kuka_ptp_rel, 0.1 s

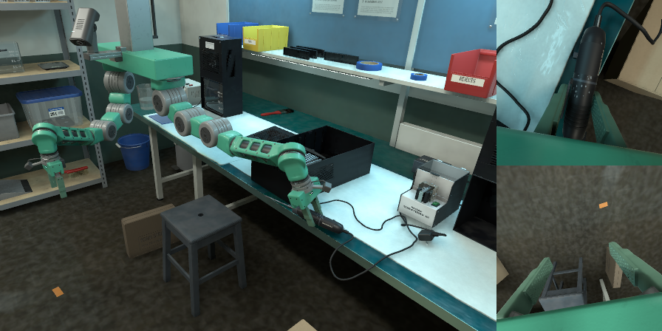R joints -34 15 49 49 119 149 153, 470 77 700, 0 0 -100, 0 -100 0, 104. L joints 89 71 7 22 135 98 -26, -46 1004 773, -24 30 -92, 97 8 -23, 39. Torso joints 41. Base. Camera 799 1557 1454, -62 -65 -44, -72 69 1

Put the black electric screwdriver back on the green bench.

L: PTP_REL {A1 0.24, A2 0.29, A3 -0.30, A4 -0.14, A5 0.59, A6 -0.14, A7 -0.07}
L: GRIP(29.9)
